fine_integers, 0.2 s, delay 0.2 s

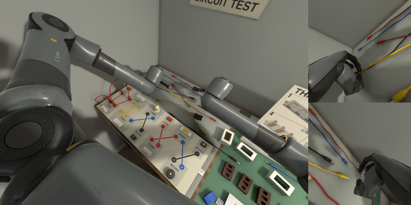R 633 -60 882, 3 -18 -98, 99 -10 4, 10, tips 17 28 108, 26 65 109, 6 44 75, -13 40 67. L 606 295 867, 1 30 -95, -98 -21 -7, 0, tips 17 -35 107, 25 -56 109, 6 -45 63, -14 -42 57. Base. Head 28 52. Camera 132 36 1390, 53 29 -79, 47 -88 0
63262,-6039,88156,22149,20012,-1527,963,1700,2807,10764,2557,6471,10905,560,4368,7508,-1311,4032,6681,60628,29484,86728,-22503,18054,2742,0,1691,-3490,10723,2476,-5609,10881,560,-4498,6340,-1350,-4230,5670,0,0,0,4897,9079

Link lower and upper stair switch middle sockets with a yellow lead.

63284,-6054,88078,22149,20015,-1529,930,1676,2842,10793,2532,6457,10955,560,4366,7441,-1310,4028,6614,60609,28965,87306,-23544,18265,1757,0,1839,-3982,10506,2477,-5074,10542,560,-4505,6292,-1339,-4232,5667,15,1,-2,4895,9079
